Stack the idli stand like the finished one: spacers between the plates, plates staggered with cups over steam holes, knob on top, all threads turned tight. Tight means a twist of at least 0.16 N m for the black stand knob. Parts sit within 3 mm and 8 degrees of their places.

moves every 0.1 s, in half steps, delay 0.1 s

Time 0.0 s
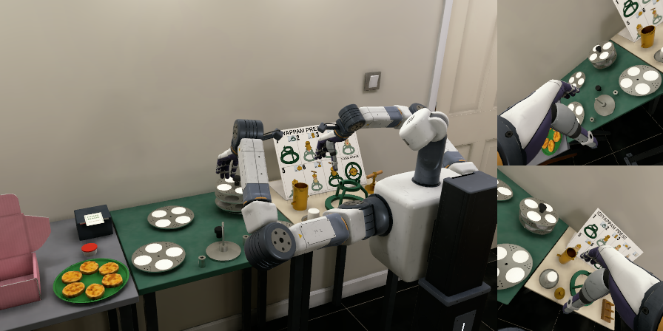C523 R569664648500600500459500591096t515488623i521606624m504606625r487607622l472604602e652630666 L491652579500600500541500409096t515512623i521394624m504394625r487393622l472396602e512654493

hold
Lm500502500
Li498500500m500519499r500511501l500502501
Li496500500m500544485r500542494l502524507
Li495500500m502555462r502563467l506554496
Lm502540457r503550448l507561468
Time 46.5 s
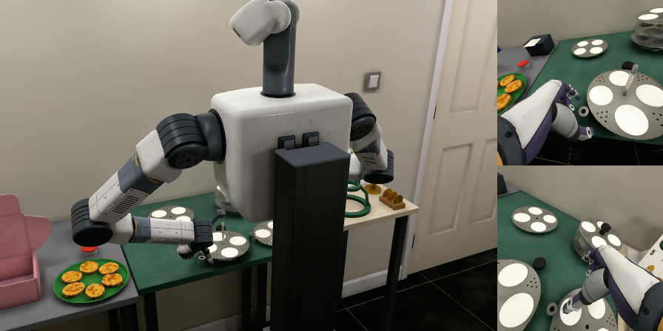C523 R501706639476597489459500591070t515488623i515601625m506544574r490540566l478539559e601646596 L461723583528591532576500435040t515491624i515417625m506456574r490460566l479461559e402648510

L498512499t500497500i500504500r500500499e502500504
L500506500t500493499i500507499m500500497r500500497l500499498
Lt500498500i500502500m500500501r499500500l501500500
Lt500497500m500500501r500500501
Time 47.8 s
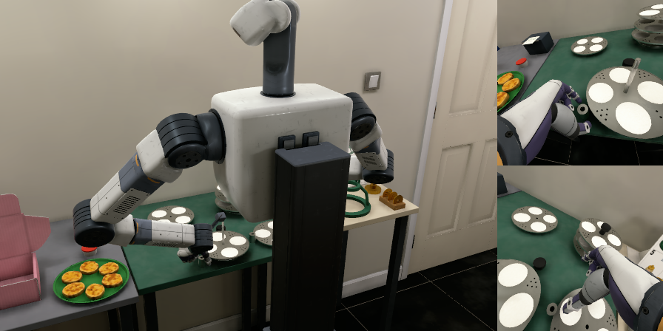C523 R501706639476597489459500591070t515488623i515601625m506544574r490540566l478539559e601645596 L461725583527591532576500435027t515482624i515423625m506456574r490460566l478461559e403649510

Lt500488500i500512500
Lt500488500i500512500
Lt500499499i500503499
Lt500494498i501507498m500500499r500500498l501500499
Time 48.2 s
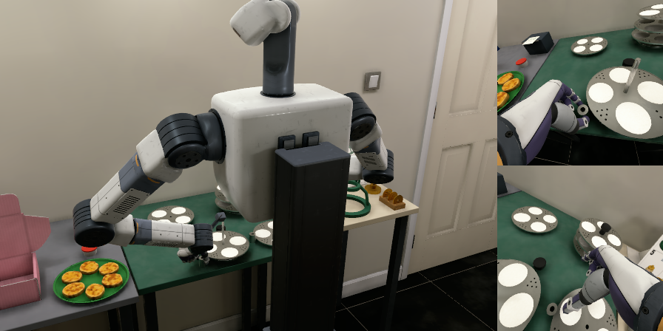C523 R501706639476597489459500591070t515488623i515601625m506544574r490540566l478539559e601645596 L461725583527591532576500435010t515471625i515435626m506457574r490460566l478461559e403649510

Lt501489497i502512497m500500497r500500497l501500497
Lt501486496i502513496r500500497
Lt501487497m500500497r500500497l501500497
L498494499i501512496m500500497r500500497
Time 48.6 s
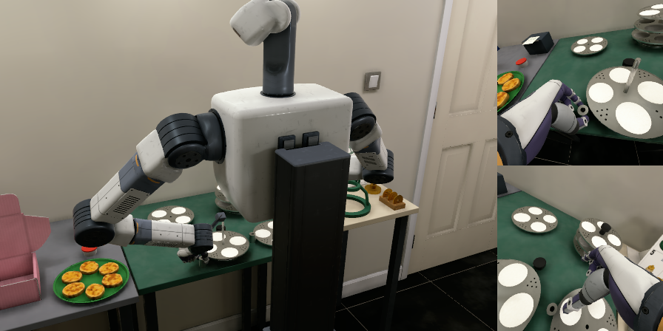C523 R501706639476597489459500591070t515488623i515601625m506544574r490540566l478539559e601645596 L461725583527591532576500435008t515470624i516438625m506456571r490460563l479461556e403649510

L497482497m500500497r500500497l501500498
L497466497500502500500m500500497r500500497l500500498
L497450497500504500500
L497432497500508500500m500500497r500499497l500500498e470468498
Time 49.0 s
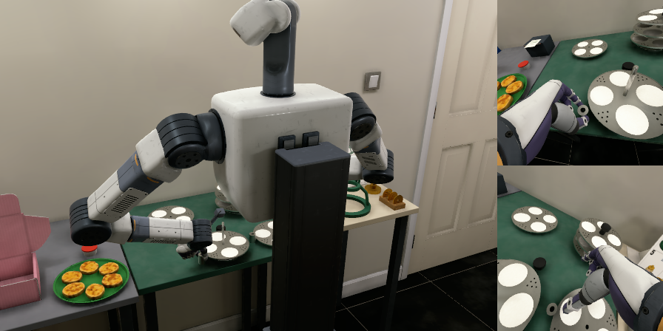C523 R501706639476597489459500591070t515488623i515601625m506544574r490540566l478539559e601645596 L460718582528591532575500434008t515470624i515438625m506456567r490460560l479461554e400646509

L500416500500514500500e465458501
L508408512501518498500m500500497l500499498e468458510
L524414531501520498500e483466530
L539432549500520500500m500499498r500499499l500499499e500482552
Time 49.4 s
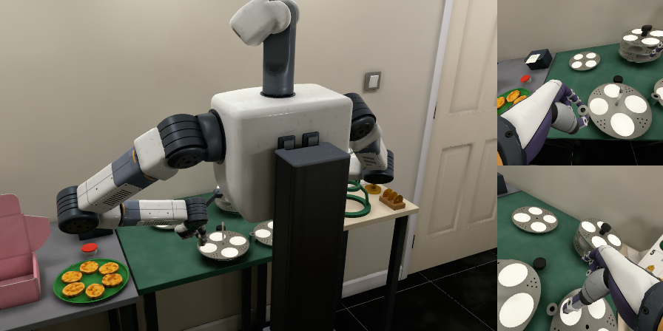C523 R501706639476597489459500591070t515488623i515601625m506544574r490540566l478539559e601646596 L461701584531590529568500426008t515470624i515438625m506456564r490460557l479460552e394639510

L552454563500518500500e517496570
L554474567500516500500e526502572
L549488560500512500500r499499499l500499499
L539494547500506500500
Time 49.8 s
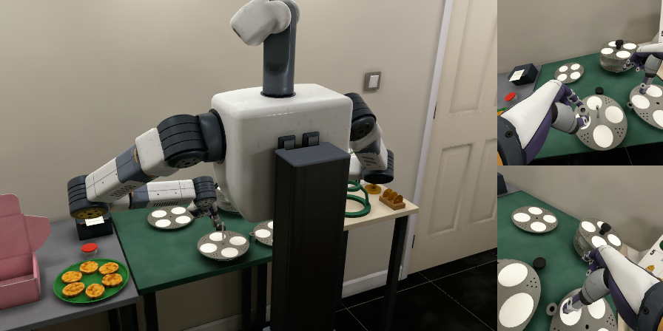C523 R501706639476597489459500591070t515488623i515601625m506544574r490540566l478539559e601645596 L474692598535591524557500418008t515470624i515438625m506455563r490459556l478459551e398638526

L527498531
L514498520
L506500508
hold
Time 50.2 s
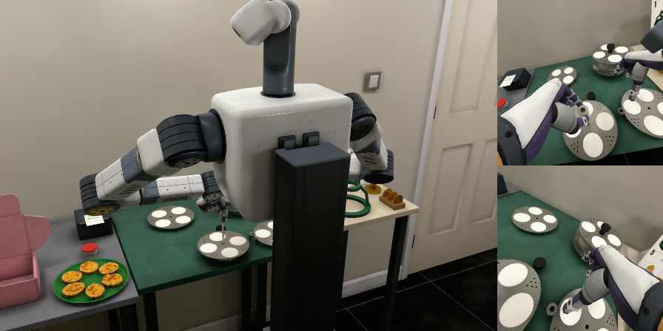C523 R501706639476597489459500591070t515488623i515601625m506544574r490540566l478539559e601645596 L478692603535591524556500417008t515470624i515438625m506455563r490458556l478458551e402639531

hold
hold
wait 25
L499504502
L497506503
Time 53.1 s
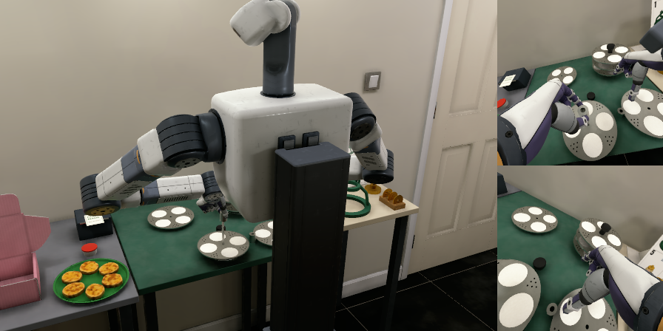C523 R501706639476597489459500591070t515488623i515601625m506544574r490540566l478539559e601645596 L477692603535591524557500418008t515470624i515438625m506455563r490458556l478458551e402639531

L497510503
L499512502
L500512500
L500512500
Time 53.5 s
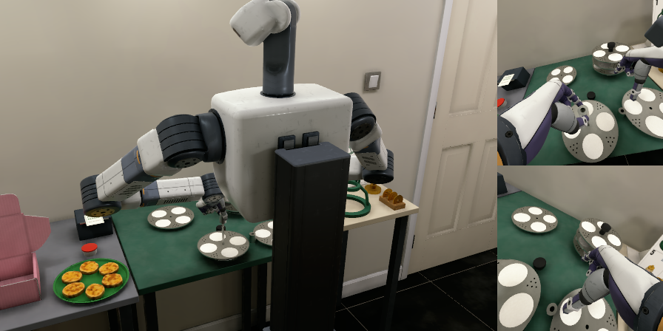C523 R501706639476597489459500591070t515488623i515601625m506544574r490540566l478539559e601645596 L477695603535591524556500417008t515470624i515438625m506455563r490458556l478458551e402640530

L500510500
L500506500
hold
hold
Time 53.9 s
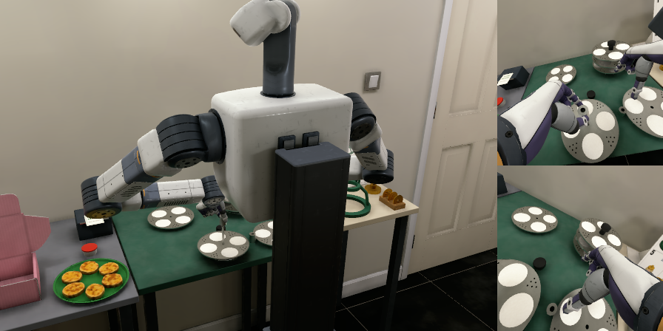C523 R501706639476597489459500591070t515488623i515601625m506544574r490540566l478539559e601645596 L477696603535591524557500418008t515470624i515438625m506455563r490458556l478458551e403641530

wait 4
L500512500e500498503
L500524500
L500536500t502487496r500499500
L498546499
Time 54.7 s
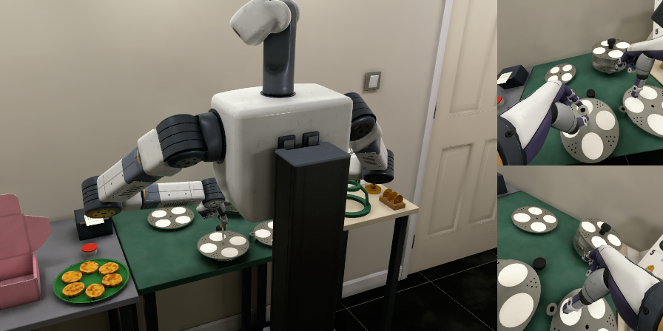C523 R501706639476597489459500591070t515488623i515601625m506544574r490540566l478539559e601645596 L477700604535591524556500417008t515470624i515438625m506455563r490458556l478458551e404642530

L500552500
L500554500e514516496
L500548500e511514499
L500540500e510512498
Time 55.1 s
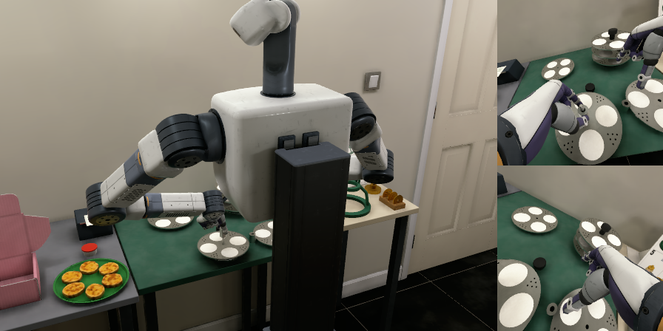C523 R501706639476597489459500591070t515488623i515601625m506544574r490540566l478539559e601645596 L477710603535591524556500417008t516470624i515438625m506455563r490457556l478458550e406645529

L500528500
L500518500
L501508498
hold
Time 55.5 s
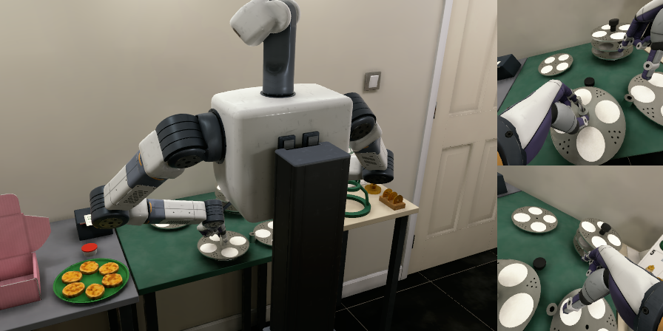C523 R501706639476597489459500591070t515488623i515601625m506544574r490540566l478539559e601645596 L477716604535591524556500417008t516470624i515438625m506455563r490457556l478458550e408647528

hold
hold
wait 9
Lt500487496
hold
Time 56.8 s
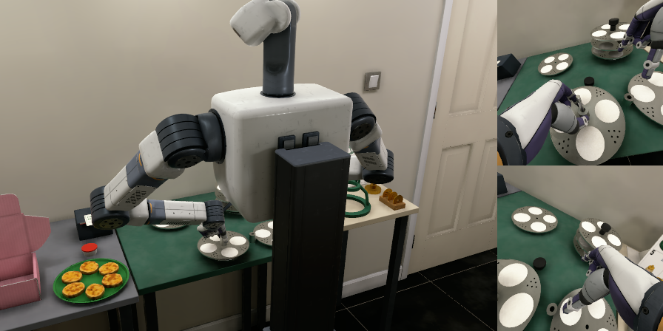C523 R501706639476597489459500591070t515488623i515601625m506544574r490540566l478539559e601645596 L477716603535591524557500417008t516470624i515438625m506455563r490457556l478458550e408647528

hold
hold
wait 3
Lt500492498i501507498
Lt500499500i500501500
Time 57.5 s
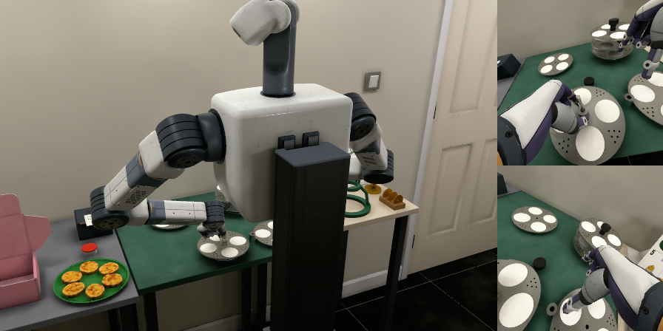C523 R501706639476597489459500591070t515488623i515601625m506544574r490540566l478539559e601645596 L477716603535591524557500417009t515470624i515437625m506455563r490457556l478458550e408647528

Lt500502500i500498500
Lt500504500i500497500
Lt500508500i500492500m500500502r500501501l500501501
Lt500509500i500491500m500501506r500503503l501503503
Lr500502506l500501504
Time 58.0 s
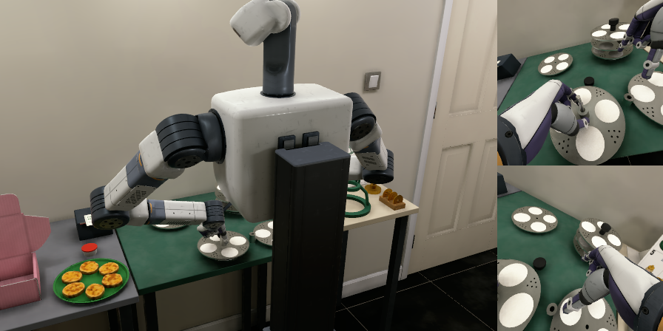C523 R501706639476597489459500591070t515488623i515601625m506544574r490540566l478539559e601645596 L477716603535591524557500417018t515476624i515431625m506455564r490458557l478459551e408647528

Lm500500506r500501504l501501503
Lm500500506r500500503l501500505
Lr500500502
R500498500 L499496502r500500502l500500504
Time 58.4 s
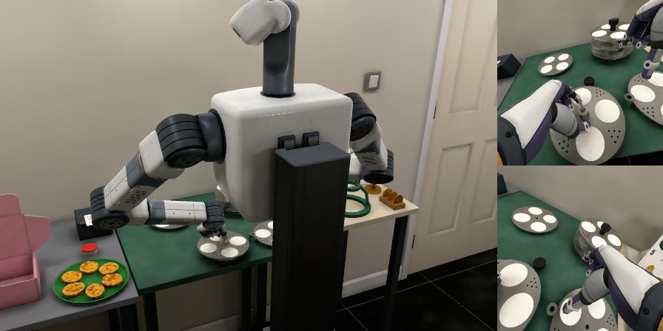C523 R501706639476597489459500591070t515488623i515601625m506544574r490540566l478539559e601645596 L477716603535591524557500417024t515481624i515426625m506456573r490460562l479461557e408647528

R499494502 L496484505m500500501r500500502l500500502
R496492502 L488476511r500500502
R489492504 L475476526497502500500r500500502
R482492506 L457480545495502503500r500500502e482466524
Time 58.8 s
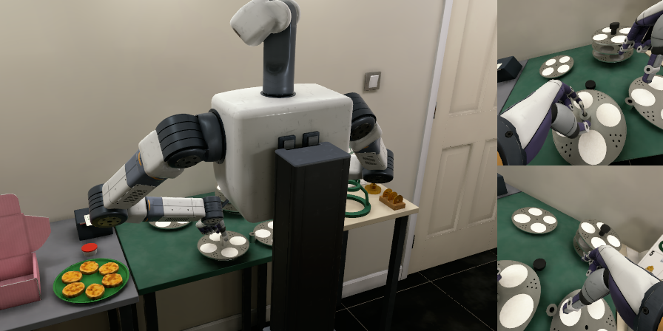C523 R500705639477597489459500591070t515488623i515601625m506544574r490540566l478539559e601645596 L475713605535591524556500417025t515481624i515426625m506456574r490460565l478461559e407646528

R478494510 L440484562492500506500e481458534
R474498512 L431490572489500507500t502496500e485456540
R467498514499502502500 L431498575486502507500e492458543
R463496516500504500500 L428500578485502508500e501460545
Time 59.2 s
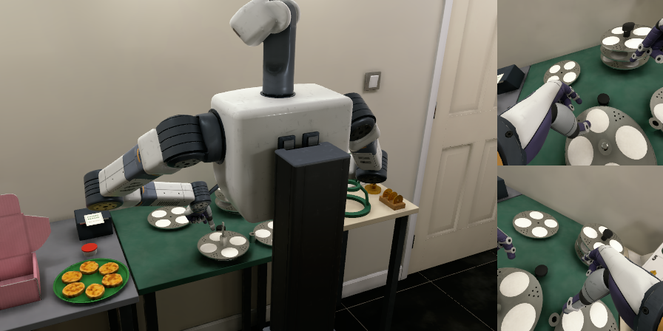C523 R495703641476597489459500591070t515488623i515601625m506544574r490540566l478539559e597646598 L462710618531593517556496417025t515481624i515426625m506456574r490460566l479461559e403638535

R459494517500504500500 L427502577485502508500e508460549
R456496518500504500500 L428502575485502508500e514462551
R452498519502506501500 L428502575485502508500e523468554
R449498520502506501500 L428504575485502508500e531474553
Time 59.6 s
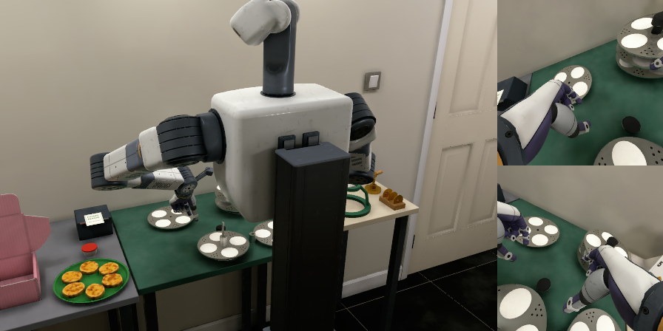C523 R484703645476596490462500593070t515488623i515601625m506544574r490540566l478539559e585649601 L444711636526597504554489417024t515480624i515426625m506456574r490460566l479461559e406628549

R451498521502506501500 L429508574488502508500e541482553
R452500519500506500500 L436512566491502508500
R453498518500504500500 L445516555492500506500
R456498518502504501500 L458522543
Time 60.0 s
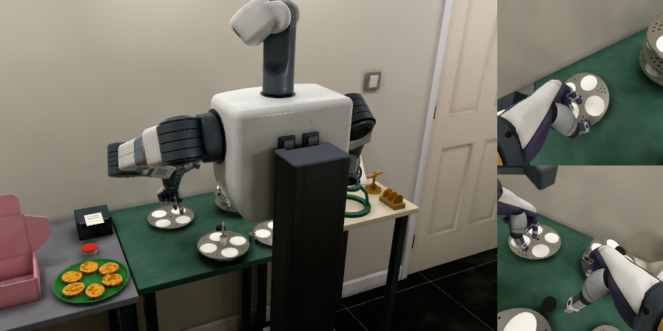C523 R474702650475596491466500594070t515488623i515601625m506544574r490540566l478539559e573650603 L430714651521598496554485417024t515480624i515426625m506456574r490460566l479461559e417626559

R459500517502504501500 L475526523499500502500
R464500514 L488524508
R468498512500502500500 L496514502
R472498511
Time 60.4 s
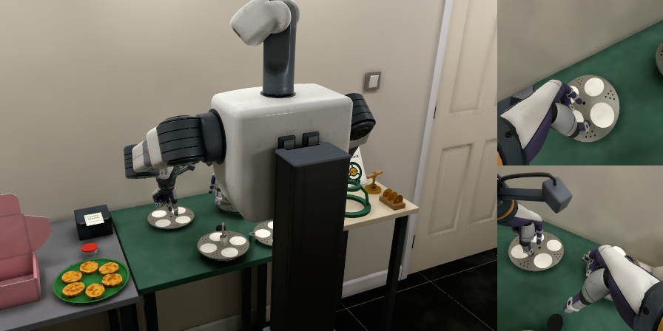C523 R465702653474596492468499595070t515488623i515601625m506544574r490540566l478539559e564650603 L427718654521598495554484417024t515480624i515426625m506456574r490460566l479461559e424629562

R478500507
R484500507
R488500505
R492500503
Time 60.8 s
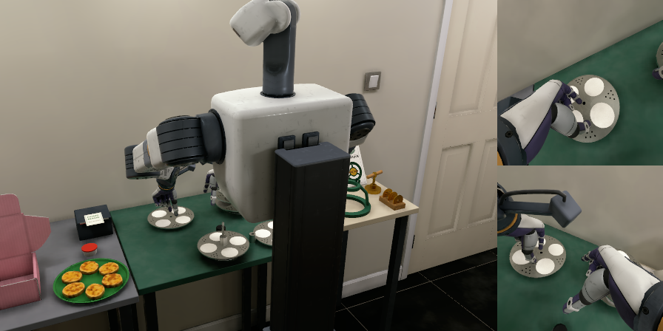C523 R462702655474596492468499595070t515488623i515601625m506544574r490540566l478539559e560649604 L427718654521598495554484417024t515480624i515426625m506456574r490460566l479461559e424629562

R496500502
hold
R500500500
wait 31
L500504500
L500510500
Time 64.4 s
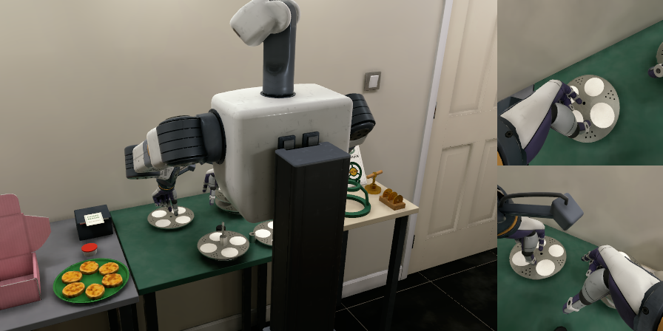C523 R461702655474596492468499595070t515488623i515601625m506544574r490540566l478539559e559649604 L427718654520598495554485417024t515480624i515426625m506456574r490460566l479461559e424629562

L500516500
L500520500
L500522500
L500520500
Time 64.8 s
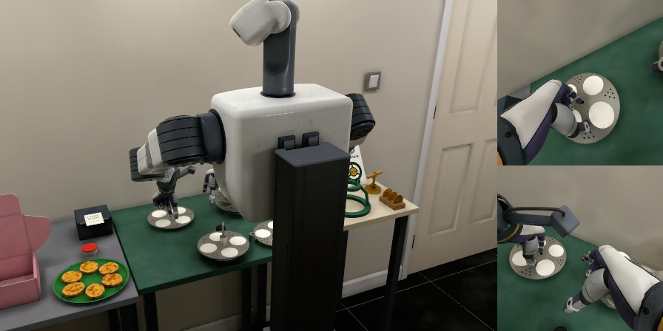C523 R461702655474596492468499595070t515488623i515601625m506544574r490540566l478539559e559649604 L427722654521598495554484417024t515480624i515426625m506456574r490460566l479461559e428632563

L500514500
L501510498
L502508494
L505508488i500499501
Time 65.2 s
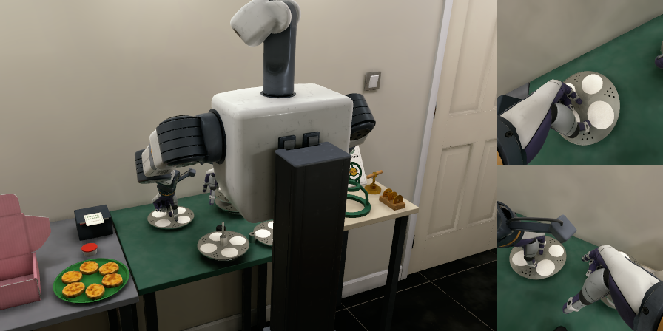C523 R461702655474596492468499595070t515488623i515601625m506544574r490540566l478539559e559649604 L427724654520598496554485417024t515480624i515426625m506456574r490460566l479461559e430633563

L508508481
L511508472497500500500
L514510462e457492479
L516510456i500503500
